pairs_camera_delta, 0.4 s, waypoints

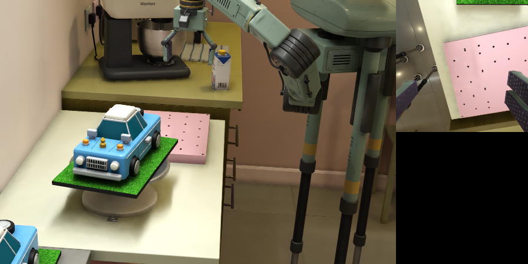R -25 -198 1826, -5 92 40, -97 -14 21, 110. Base. Camera 1662, 5 -92 -38

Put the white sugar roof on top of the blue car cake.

done
